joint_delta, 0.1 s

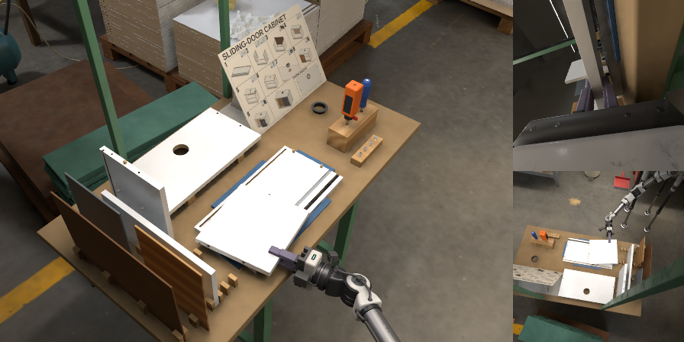R joints 88 35 -67 61 -47 44 -12, 783 -379 41, 98 18 -1, -3 6 -100, 16. Torso joints 670. Base. Camera 361 216 1114, 43 -54 -72, -77 -63 1

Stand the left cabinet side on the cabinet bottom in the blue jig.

R515501494534477485478485 B500500500
